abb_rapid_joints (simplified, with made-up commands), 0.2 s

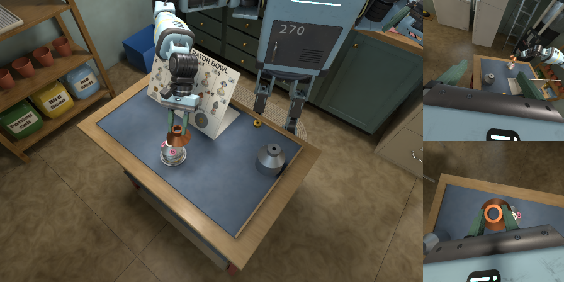R joints 110 59 -107 92 -107 55 44, 595 -395 228, 57 -3 -82, -6 -100 0, 36. L joints 82 54 -26 125 -93 74 29, 422 184 520, 64 -66 -39, -67 -73 13, 110. Torso joints 514. Base. Camera 1064 -186 903, -55 -11 -83, -19 98 0
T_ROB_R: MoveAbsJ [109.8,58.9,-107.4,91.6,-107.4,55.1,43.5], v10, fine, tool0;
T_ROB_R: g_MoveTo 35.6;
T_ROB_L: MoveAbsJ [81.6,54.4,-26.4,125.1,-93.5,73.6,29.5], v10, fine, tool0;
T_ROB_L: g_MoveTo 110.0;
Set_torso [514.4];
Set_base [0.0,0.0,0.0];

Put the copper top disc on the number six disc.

T_ROB_R: MoveAbsJ [109.0,63.6,-107.3,92.6,-108.3,54.5,42.6], v300, fine, tool0;
T_ROB_R: g_MoveTo 0.4;
Set_base [-0.2,-0.1,0.0];
